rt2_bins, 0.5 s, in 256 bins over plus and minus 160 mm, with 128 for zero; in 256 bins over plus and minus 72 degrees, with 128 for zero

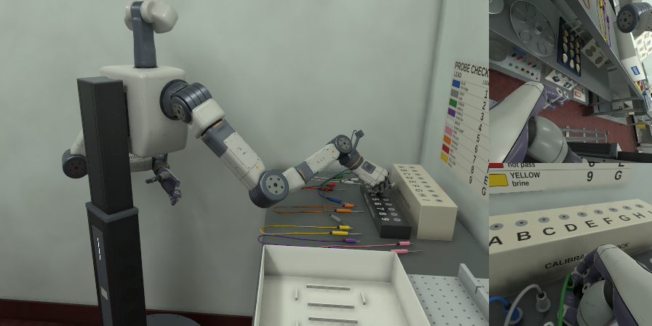R 616 -562 53, 54 -2 -84, 3 -100 5, 2, tips 19 34 106, 19 57 108, 6 45 63, -10 43 56, -22 42 51. L 97 28 15, -83 -56 -4, -51 73 45, 96, tips 15 12 123, 21 -106 124, 4 -106 125, -13 -107 122, -28 -104 102. Base. Camera -656 -1246 591, 64 70 -31, 74 -67 1

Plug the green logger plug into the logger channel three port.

0 128 128 128 128 128 128 255 127 125 131 127 132 131 128 128 128 128 128 128 128 128 128 128 128 128 128 128 128 0 128 128 128 128 128 128 128 128 128 128 128 128 128 128 128 128 128 128
